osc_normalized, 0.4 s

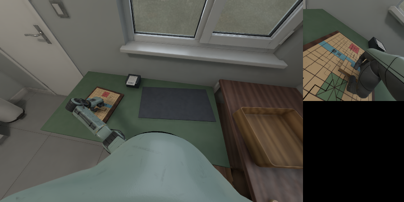R 493 512 34, 0 2 -100, 97 -23 0, 11, tips 23 35 128, 23 77 130, 8 54 76, -13 51 67. Base. Camera 101 10 780, 57 7 -82, 13 -99 0

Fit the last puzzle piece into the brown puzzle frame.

[0.001, 0.000, -0.034, 0.000, 0.000, 0.000, 1.00, 0.000, 0.000, 0.000, 0.000, 0.000, 0.000, 0.000, 0.000, 0.000, 0.000, 0.000, 0.000, 0.000, 0.000, 0.000]
